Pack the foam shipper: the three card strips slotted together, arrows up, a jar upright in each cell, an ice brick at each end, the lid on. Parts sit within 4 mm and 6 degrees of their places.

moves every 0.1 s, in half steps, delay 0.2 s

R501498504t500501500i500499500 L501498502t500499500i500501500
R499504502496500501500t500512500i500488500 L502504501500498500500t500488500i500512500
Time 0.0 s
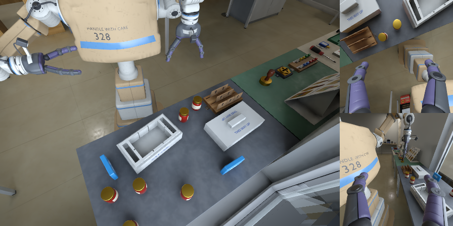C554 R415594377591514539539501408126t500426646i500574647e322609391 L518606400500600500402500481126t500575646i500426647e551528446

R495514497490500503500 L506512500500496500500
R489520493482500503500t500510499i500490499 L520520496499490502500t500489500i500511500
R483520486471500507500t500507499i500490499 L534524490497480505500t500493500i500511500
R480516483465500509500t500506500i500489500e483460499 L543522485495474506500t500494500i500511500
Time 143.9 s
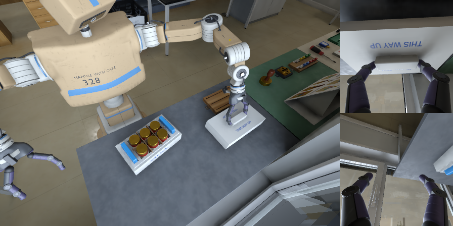C554 R399641283541582460570500572109t500437646i500562647e318587319 L584657361524590465583500556090t500554646i500448647e547589436

L411448481502496499500t500498500i500504500e480458483
L401460478t500499500i500502500e474452477
L397470477501496502500t500500501i500501500e472454471
L395478478i500499500e469456466
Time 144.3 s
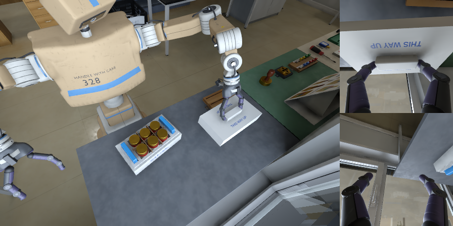C554 R399641283541582460570500572109t500437646i500562647e318587319 L565644356525590465581500558091t500555646i500448647e543579433

L394482476500498500500t500501500e463456461
L395488478500498500500t500498500i500502500e459462454
L395490478501496502500t500498499e454462451
L395490478501496502500e449464449
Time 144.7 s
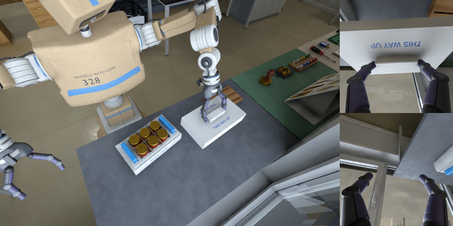C554 R399641283541582460570500572109t500437646i500562647e318587319 L543640351526590466580499560093t500556647i500447647e535570426

L395492478i500502500e448472445
L397494477501498502500e440474447
L399496478501496502500e432472449
L399496478e431478450
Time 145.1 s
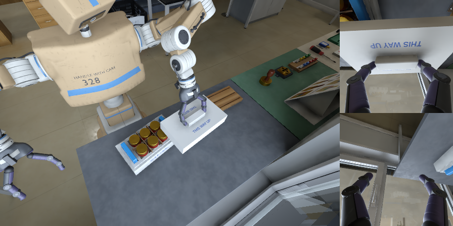C554 R399641283541582460570500572109t500437646i500562647e318587319 L520639345527590467578499562092t500555646i500447647e523562415

L395494478501498502500
L397496479501496502500i500501500
L397500479e418492456
L404502481498498501500e412490466
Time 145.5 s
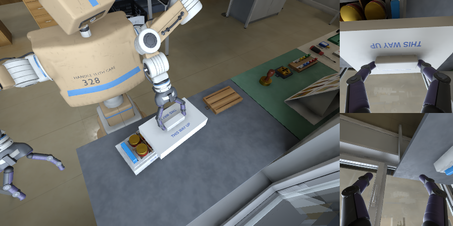C554 R399641283541582460570500572109t500437646i500562647e318587319 L498638339528591468576499565092t500555646i500447647e508559404

L420504485498498501500t500499500e427498472
L440506489
L469508495
L492508500
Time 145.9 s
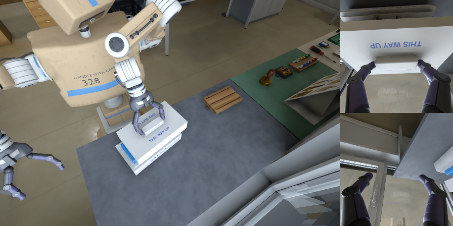C554 R398641283541582460570500572109t500437646i500562647e318586319 L480639335528591468575500566092t500555646i500446647e492558398

L501504502
hold
hold
hold
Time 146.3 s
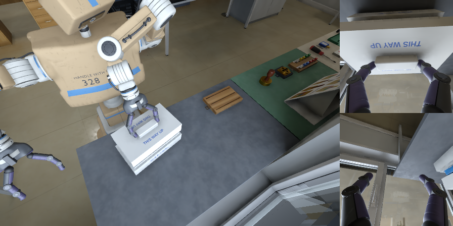C554 R399641283541582460570500572109t500437646i500562647e318586319 L479641335528591468575500566092t500555646i500446647e491559397

L501498504500498500500
hold
hold
hold
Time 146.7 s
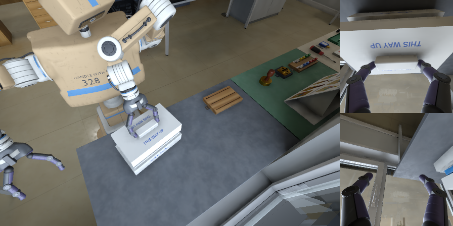C554 R399641283541582460570500572109t500437646i500562647e318587319 L479641335528591468575500566092t500555646i500446647e491559397

hold
hold
L501504502
L501512502
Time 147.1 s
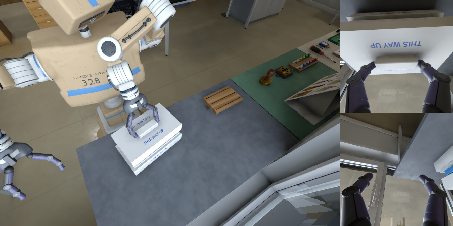C554 R399641283541582460570500572109t500437646i500562647e318587319 L479641335528591469575500566092t500555646i500446647e491559397

L501524502
L501530504
L501526504
L501516504
